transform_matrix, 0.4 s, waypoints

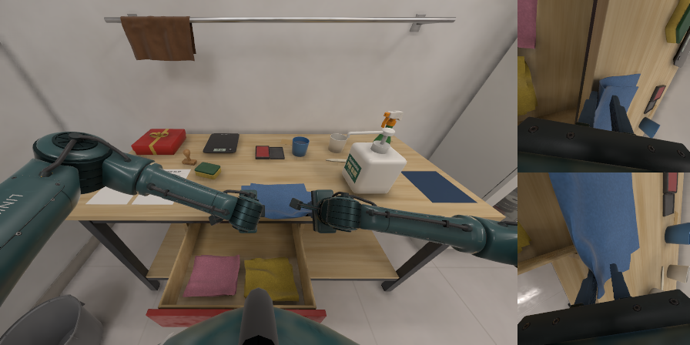R 487 -175 776, 67 1 -74, 74 1 67, 23. L 488 29 774, 67 1 -74, 74 0 67, 23. Base. Head 0 38. Camera 116 0 1219, 79 0 -62, 0 -100 0
right matrix: -0.012 0.741 0.672 0.487 1.000 0.006 0.012 -0.175 0.005 0.672 -0.741 0.776; gripper: 0.023
left matrix: -0.006 0.745 0.667 0.488 1.000 0.000 0.010 0.029 0.007 0.667 -0.745 0.774; gripper: 0.023
base: 0.000 0.000 0.000
head: -0.001 0.663

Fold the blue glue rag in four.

right matrix: -0.016 0.760 0.649 0.452 1.000 0.009 0.015 -0.177 0.006 0.650 -0.760 0.781
left matrix: -0.006 0.764 0.645 0.453 1.000 0.000 0.009 0.031 0.007 0.645 -0.764 0.781
